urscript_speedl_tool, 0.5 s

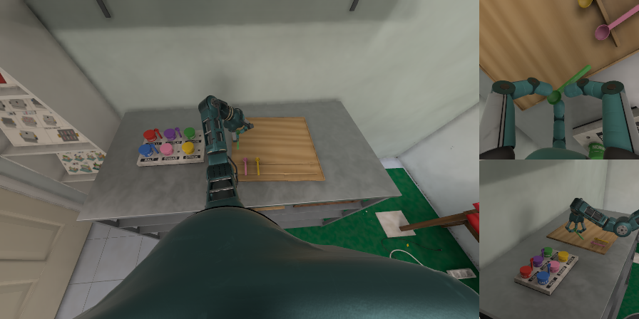R -8 602 532, 17 98 11, -89 20 -41, 23, tips 0 -21 136, 15 9 134, -18 11 136. Base. Camera 689, 0 84 54, 100 0 0

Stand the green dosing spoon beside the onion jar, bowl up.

speedl(in_tool([-0.175, 0.184, -0.086, 0.49, -1.04, 0.03]), a=5)
rq_move(240)
set_thumb([0.000, 0.000, 0.000])
set_index([0.000, 0.000, 0.000])
set_middle([0.000, 0.000, 0.000])
set_base([0.000, 0.000, 0.000])
